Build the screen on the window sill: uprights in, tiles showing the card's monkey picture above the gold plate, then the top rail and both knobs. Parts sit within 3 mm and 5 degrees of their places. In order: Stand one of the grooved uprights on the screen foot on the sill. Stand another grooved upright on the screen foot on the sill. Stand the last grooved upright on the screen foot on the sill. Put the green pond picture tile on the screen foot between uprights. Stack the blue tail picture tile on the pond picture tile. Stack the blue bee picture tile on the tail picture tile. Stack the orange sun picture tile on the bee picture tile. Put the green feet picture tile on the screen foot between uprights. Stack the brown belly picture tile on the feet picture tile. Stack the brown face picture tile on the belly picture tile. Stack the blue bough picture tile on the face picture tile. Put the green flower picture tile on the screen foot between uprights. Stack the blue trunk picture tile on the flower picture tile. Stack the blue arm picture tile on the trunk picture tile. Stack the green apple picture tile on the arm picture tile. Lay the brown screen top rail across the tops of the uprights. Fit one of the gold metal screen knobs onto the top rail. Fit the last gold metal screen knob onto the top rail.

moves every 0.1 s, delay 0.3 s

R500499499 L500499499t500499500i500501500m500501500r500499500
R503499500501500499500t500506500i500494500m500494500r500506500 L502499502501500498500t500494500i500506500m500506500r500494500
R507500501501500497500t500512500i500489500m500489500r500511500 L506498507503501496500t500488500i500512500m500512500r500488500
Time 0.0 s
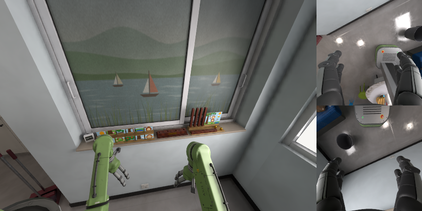C528 R542658325500600500404500528126t518426647i518574647m482574647r482426647e549620253 L438658337500600500596500472126t518574647i518426647m482426647r482574647e454623266

R515500504502499494500t500511500i500489500m500489500r500511500 L510497515506502492500t500489500i500512500m500512500r500488500
R523499508504499490500t500509499i500489499m500489499r500511499 L514494523508502488500t500491500i500511500m500511500r500489500
R531498511505498486500t500506500i500489500m500489500r500511500 L517491530511502484500t500494500i500511500m500511500r500489500
R536497513505498483500t500505500i500489500m500489500r500511500 L518487535514503483500t500495500i500511500m500511500r500489500
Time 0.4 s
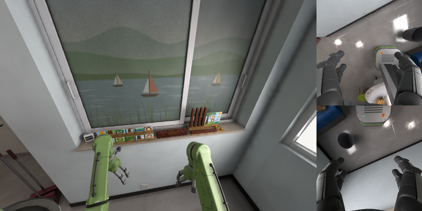C528 R545658327504600501404504527111t518437647i518564647m482564647r482436647e549620253 L441658340506600504596495471110t518563647i518437647m482437647r482563647e453624268

R538495514506498482500t500505500i500488500m500488500r500512500 L516484537516503483500t500495500i500511500m500511500r500489500
R539493513506498482500t500507500i500489500m500489500r500511500 L514480538517502483500t500493500i500511500m500511500r500489500
R539489512506497481500t500508500i500489500m500489500r500511500 L511475538518501484500t500492500i500511500m500511500r500489500
R538487512505497481500t500509500i500488500m500488500r500512500 L508471538519501485500t500491500i500512500m500512500r500488500
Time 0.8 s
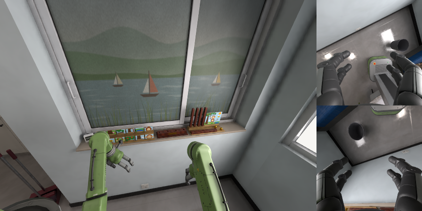C528 R560657332526596509406523525091t518444647i518551647m482551647r482449647e549622254 L448653355529594521591479465090t518556647i518450647m482450647r482550647e450626274

R536485512505497481500t500509500i500488500m500488500r500512500 L504468537520500486500t500491500i500511500m500511500r500489500
R535483511505497481500t500509500i500488500m500488500r500512500 L500466537521499487500t500491500i500505500m500505500r500495500
R533481510505497481500t500509500i500488500m500488500r500512500 L496463536521498489500t500492500i500504500m500504500r500496500
R531479510505496481500t500510500i500488500m500488500r500512500 L493460535522497490500t500490500
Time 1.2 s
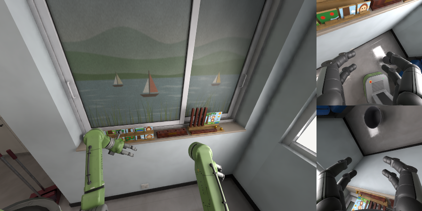C528 R578651339552583518415548524064t518456647i518535647m482535647r482465647e550624255 L452640374550574545585470456064t518544647i518464647m482464647r482536647e446628281

R529478510504496481500t500512500i500494500m500494500r500506500 L489458532522496491500t500492499i500516497m500516497r500484497
R528476509503496481500t500512500i500494500m500494500r500506500e501502500 L485457530522494491500t500498500i500501500m500501500r500499500
R525475508503496481500t500512500 L482456528522493492500t500494499i500505499m500505499r500495499
R523474508503496481500t500504499i500491498m500491498r500509498 L478455526523492493500t500499500i500493501m500493501r500507501
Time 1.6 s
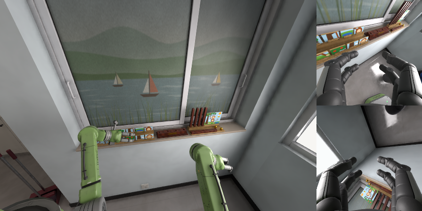C528 R590643343569568525428565523042t518467647i518524647m482524647r482476647e550627255 L449625388556554563582471451050t518534647i518469647m482469647r482531647e442628286

R520472508503495481500t500514495i500476491m500476491r500524491 L474454523523491494500
R518472508502495481500t500501500i500499500m500499500r500501500 L471455521522490495500t500502500
R516472507502495481500t500509498i500492497m500492497r500508497 L468455517521489496500i500498500m500498500r500502500
R514471507502495481500t500497502i500513504m500513504r500487504 L464456514520488496500
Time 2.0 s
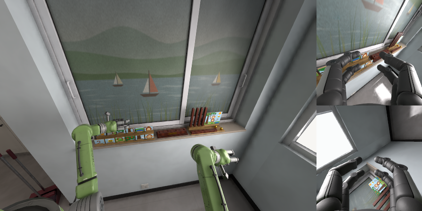C528 R600631348583546532446581522020t518478645i518514645m482514645r482486645e551627255 L440606400553525581585478452047t518531646i518469646m482469646r482531646e438628289

R510472506501495482500 L461458510520486496500
R508472506501495482500t500496502 L459458507519485496500
R506471506500494481500m500504501r500496501 L456460503518484497500
R503472506500494481500 L454463500517483497500
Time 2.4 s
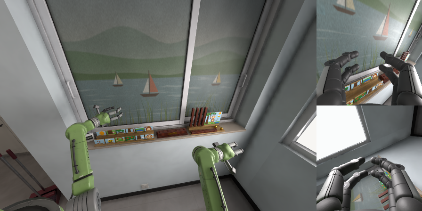C528 R605619352589522539468592520019t518481646i518516645m482516645r482484645e551629254 L425587407539498592591486461050t518533646i518467647m482467647r482533647e434628292

R500473506499494482500 L452465497517481497500
R499474506499494482500 L451468494516481497500
R496475506499494481500 L449471490514480497500
R494477506498494482500 L448475487512479496500
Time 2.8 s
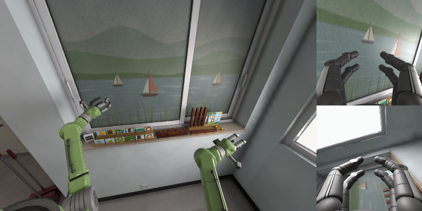C528 R607606355589499546492598518025t518479647i518520646m482520646r482480646e552631253 L405571408517474595597489480050t518533646i518467647m482467647r482533647e430627293

R491479506497494482500e501499495 L448479483511478496500e494503501
R489480506497494482500e501499495 L448483480510478496500e495502500
R487482506497493482500e501504495 L448486476509478495500e497498498
R486484506496493482500 L448491474507478494500
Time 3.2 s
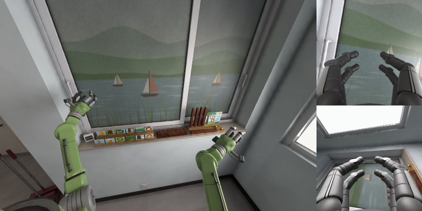C528 R604596359581478554516598515025t518479647i518520646m482520646r482480646e552632251 L382560404489457590599486506050t518533646i518467647m482467647r482533647e427627293

R486486505496494483500 L451496473505478494500
R485489505496494484500 L455499473504479494500
R485491504495494485500 L458502472503479493500
R484494504495494485500 L461506470502480492500
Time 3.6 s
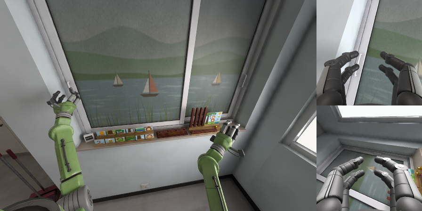C528 R597589362568462563539591512025t518480647i518520646m482520646r482480646e553634248 L360556394460451577592477533050t518533646i518467647m482467647r482533647e426625291

R483495504495495485500e501504497 L463510468501481492500e508457486
R481498504494494485500 L462516466500480491500
R480500505493494484500 L462521464498479489500e502481494
R479504505492494483500 L465528462497479487500e501494495
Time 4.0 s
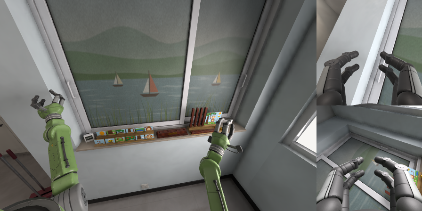C528 R589586365554454571557581510025t518480647i518520646m482520646r482480646e553636246 L342559382436454561576467555050t518533646i518467647m482467647r482533647e429608285

R479505504492494484500 L469532463496480485500e500501497
R480507503491494484500 L474534463495482484500e500501497
R480511502490494484500 L478537463493483484500e500502496
R480513501490494484500 L483540464493485483500e501504496
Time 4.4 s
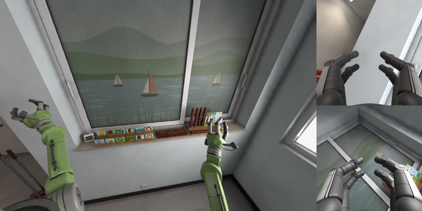C528 R580587368536452580574567507025t518480647i518520646m482520646r482480646e553638243 L327570366414469541551458575050t518533646i518467647m482467647r482533647e430604283

R481516500490495485500 L487543465493486482500e501508496
R482518500490495485500 L493544467493487481500
R483519500490495485500 L497546469492489480500
R485522498489495485500 L503547470492491480500
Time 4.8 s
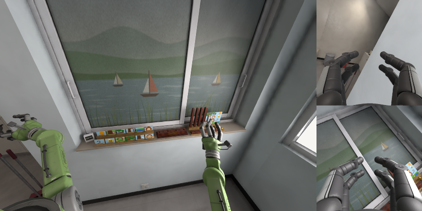C528 R571593369519458589587549504025t518480647i518520646m482520646r482480646e553638239 L318587351403494523523457587050t518533646i518467647m482467647r482533647e430605281

R486524497488496486500 L508548472492493479500
R487526495488496486500 L513548475492494479500
R489527494488496486500 L518548477492496478500
R491529493487497487500 L523547479493498478500
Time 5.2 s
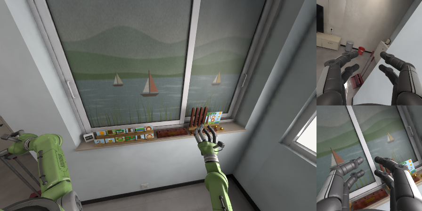C528 R562604369504472596596528504025t518480647i518520646m482520646r482480646e553637234 L320611338404528508498466594050t518533646i518467647m482467647r482533647e432608278

R493529492487497487500 L526546482494499478500
R495527491488497488500 L530544484494500477500
R497523492490498490500 L534542485495502477500
R498517493493499493500 L539540487496504477500
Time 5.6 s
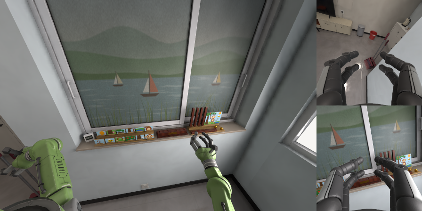C528 R558617367496490599599509505025t518480647i518520646m482520646r482480646e553634229 L330632330418557501486478597050t518533646i518467647m482467647r482533647e434612275

R499510495495499496500 L542538489496505477500
R500504497 L544533492497506477500
L547530493499507478500
R501500499500500500500 L550527495500508478500
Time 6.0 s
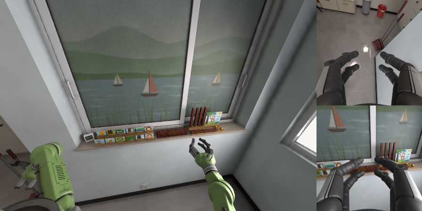C528 R557623365494499600600500506025t518480647i518520646m482520646r482480646e552632226 L344648326437578502487487598050t518533646i518467647m482467647r482533647e437616272

R501499498 L551523496501508478500
L552518497502509478500
L553515497503510479500
L551511498504509481500
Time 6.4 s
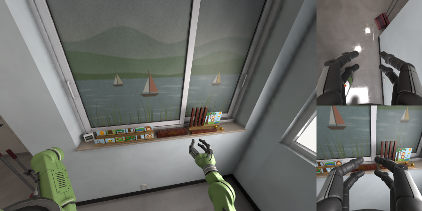C528 R557624365494500600600500506025t518480647i518520646m482520646r482480646e552632226 L366660324465593507494491599050t518533646i518467647m482467647r482533647e441620267

L546508499504508483500
L535504499503507487500
R500499499 L524502499502505491500
L512501499501502495500
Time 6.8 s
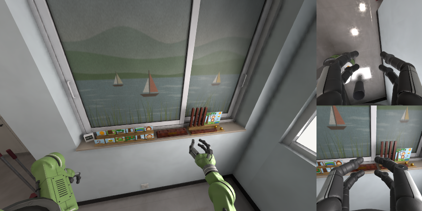C528 R557624365494500600600500506025t518480647i518520646m482520646r482480646e552632226 L388666325492599515505485599050t518533646i518467647m482467647r482533647e446623263

hold
hold
hold
hold
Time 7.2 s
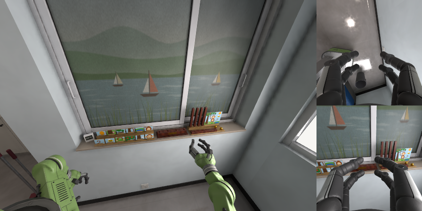C528 R557624365494500600600500506025t518480647i518520646m482520646r482480646e552632226 L394666325501599517508483598050t518533646i518467647m482467647r482533647e447623262

hold
R501499498 L500498498
hold
R501499498
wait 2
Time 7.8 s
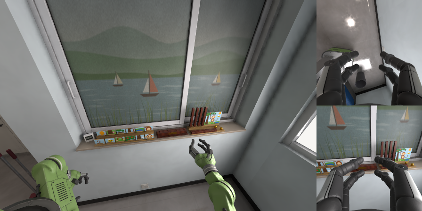C528 R557623364494500600600500506025t518480647i518520646m482520646r482480646e552632226 L394666324501599517508483598050t518533646i518467647m482467647r482533647e447623262

hold
R500503499e500504500 L501503498e500507500
R500510499e500511500 L501510498e500514500
R500518499e500519500 L500518499e500520500
R501523499e500524500 L500524500e500524500
R501528499e500527500 L501529499e500527500
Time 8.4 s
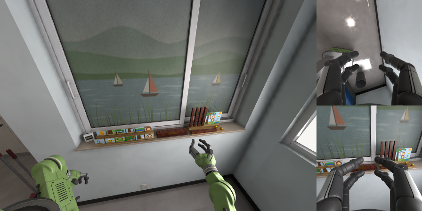C528 R557623365494500600600500506025t518480647i518520646m482520646r482480646e552631226 L394666324501599517508483598050t518533646i518467647m482467647r482533647e447624262

R501528499e500527500 L501528499e501527499
R500525499e500525500 L500524499e500524500
R500522498e500523500 L500522499e500523500
R500522498e500523500 L500522499e500523500
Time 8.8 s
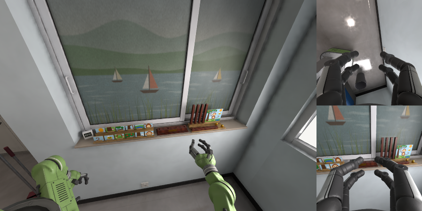C528 R557625365494500600600500506025t518480647i518520646m482520646r482480646e552634226 L394667324501599517508483598050t518533646i518467647m482467647r482533647e447626261

R501522499e500523500 L500521499e500523500
R501520499e500522500 L500520499e500522500
R500516499e500519500 L501517499e500520500
R500510499e500513500 L501510499e500513500
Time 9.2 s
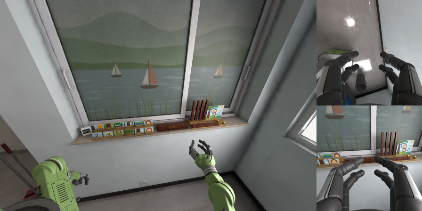C528 R557625364494500600600500506025t518480647i518520646m482520646r482480646e552634226 L394668324501599517508483598050t518533646i518467647m482467647r482533647e447626262

hold
hold
hold
hold
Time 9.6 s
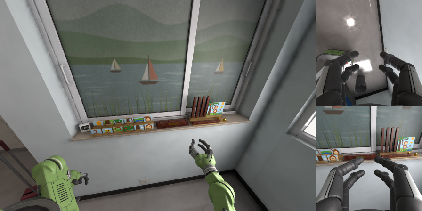C528 R557624364494500600600500506025t518480647i518520646m482520646r482480646e552632226 L394666324501599517508483598050t518533646i518467647m482467647r482533647e447624262

hold
B502500500
B508499502
B519499504
B530498506
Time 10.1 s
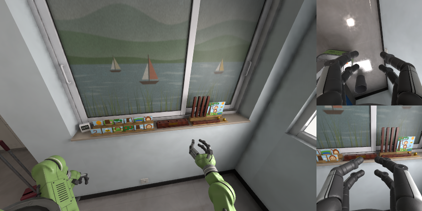C528 R557624365494500600600500506025t518480647i518520646m482520646r482480646e552632226 L394667324501599517508483598050t518533646i518467647m482467647r482533647e447624262

B540497508
B548496510
L501500502500500500500 B554496511
B558496512
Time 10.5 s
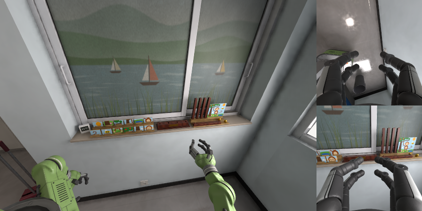C527 R558624365494500600600500506025t518480647i518520646m482520646r482480646e553632228 L395667325501598517508483598050t518533646i518467647m482467647r482533647e448624263

B561496513
B562496513
B561496512
B558496512
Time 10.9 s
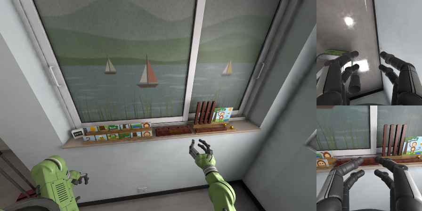C528 R557624365494500600600500506025t518480647i518520646m482520646r482480646e553632229 L394667324501598517508483598050t518533646i518467647m482467647r482533647e448624265

B553497511
B546497510
B538497508
B529498506
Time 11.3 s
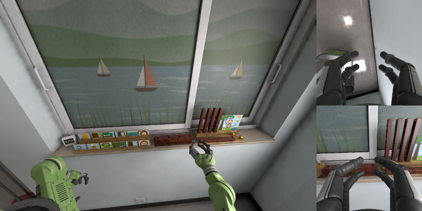C528 R557624364494501600600500506025t518480647i518520646m482520646r482480646e552632225 L394667324501599517508483598050t518533646i518467647m482467647r482533647e446624261

B519499504
hold
hold
L500499497
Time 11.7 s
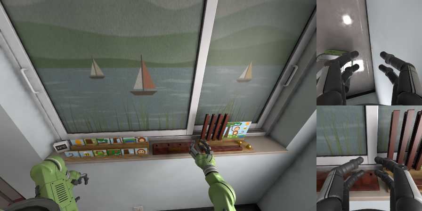C528 R557624364494500600600500506025t518480647i518520646m482520646r482480646e552632225 L394667323501599517508483598050t518533646i518467647m482467647r482533647e446624261

hold
hold
hold
hold
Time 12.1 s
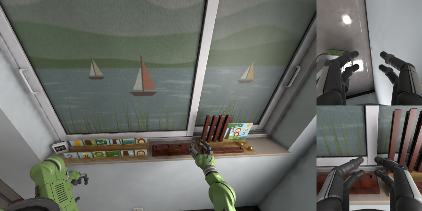C528 R557624364494500600600500506025t518480647i518520646m482520646r482480646e552632226 L394667324502598518507482598050t518533646i518467647m482467647r482533647e447624262

hold
hold
R505500501
R512501505
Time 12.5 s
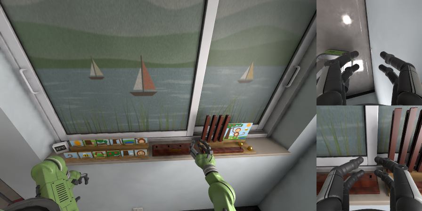C528 R557624364494500600600500506025t518480647i518520646m482520646r482480646e552632226 L394667324501599517508483598050t518533646i518467647m482467647r482533647e447624261

R523503511500501500500
R531505515
R535506518500501500500
R534506517
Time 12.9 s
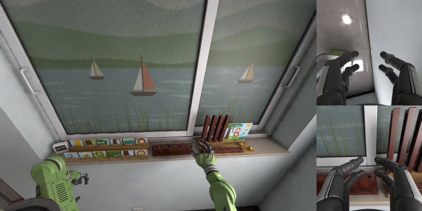C528 R561624366494500600600500506025t518480647i518520646m482520646r482480646e553634229 L394667324501598517508483598050t518533646i518467647m482467647r482533647e447624262

R526504512500501500500
R516502506
R508501502
hold
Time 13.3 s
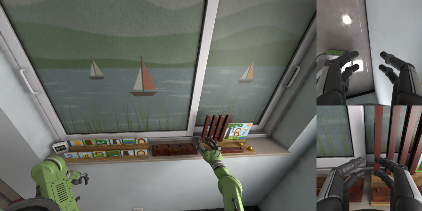C528 R575627374495500600600500505025t518480647i518520646m482520646r482480646e556638238 L394667324501598517508483598050t518533646i518467647m482467647r482533647e447624261

hold
hold
hold
hold
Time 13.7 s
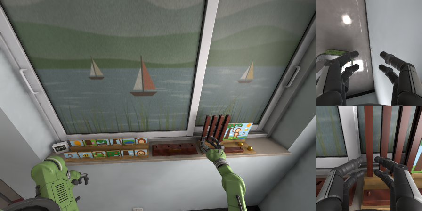C528 R577628375495500600600500505025t518480647i518520646m482520646r482480646e557638240 L394667324501598517508483598050t518533646i518467647m482467647r482533647e447624261

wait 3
R500499501
R500499504
R501499508
R501498510501500500500
R500499511
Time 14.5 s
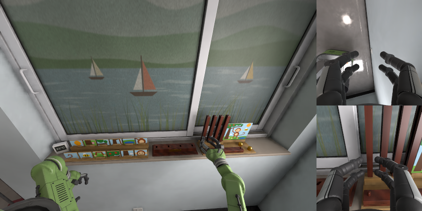C528 R577628377495500600600500505025t518480647i518520646m482520646r482480646e557638241 L394667324501598517508483598050t518533646i518467647m482467647r482533647e447624262

R500499510
R500498508
R500499505
hold
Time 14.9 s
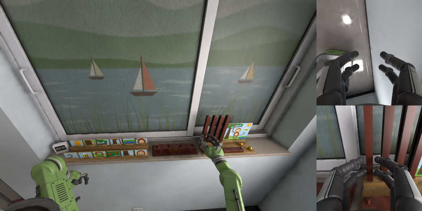C528 R577627381495499600600500505025t518480647i518520646m482520646r482480646e558637245 L394667324501598517508483598050t518533646i518467647m482467647r482533647e447624261

hold
R501500499
hold
hold
R500499500t500503500i500498500m500498500r500502500
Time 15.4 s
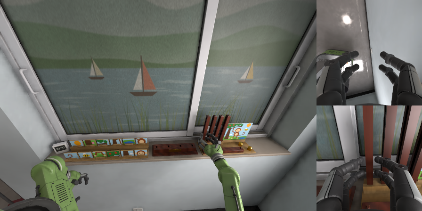C528 R577627383495499600600500505025t518480647i518520646m482520646r482480646e558637247 L394667324501598517508483598050t518533646i518467647m482467647r482533647e447624261

Rt500505500i500496500m500496500r500504500
Rt500505500i500496500m500496500r500504500
R500499499t500505500i500496500m500496500r500505500
Rt500504500i500496500m500495500r500505500
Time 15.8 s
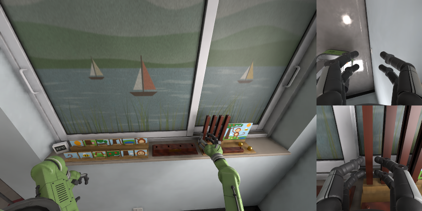C528 R577627383495499600600500505021t518482647i518519646m482519646r482481646e558637247 L394667324501598517508483598050t518533646i518467647m482467647r482533647e447624261

Rt500501500i500498500m500500501
Rt500508496i500488495m500488495r500511495
Rt500516492i500477489m500477488r500522489
R501496499t500520490i500472486m500471485r500526486
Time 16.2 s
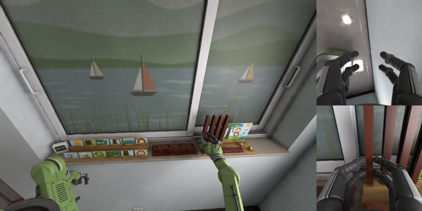C528 R577627383495500600600500505016t518485647i518517647m482517647r482485647e558637247 L394667324501598517508483598050t518533646i518467647m482467647r482533647e447624261

R501492499t500520490i500471485m500471484r500527485
R500486499t500521489i500470484m500470484r500528484
R499481498r500529484
R498476498
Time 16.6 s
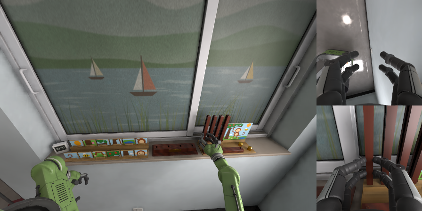C528 R577626383495499600600500505012t518487646i518515646m482514646r482487646e558636247 L394667324501598517508483598050t518533646i518467647m482467647r482533647e447624261

R494476497r500528485
R484479496
R473485495
R461491493
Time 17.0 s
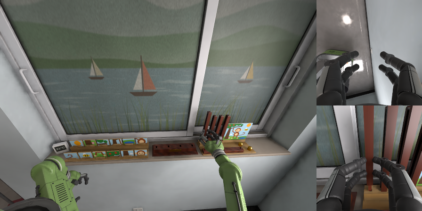C528 R576617383495499600600500505012t518487646i518515646m482515646r482487645e558633247 L394667324501598517508483598050t518533646i518467647m482467647r482533647e447624261

R452495491e488495487
R446498490e488501488
R445498490e489505490
R444499491e490505493
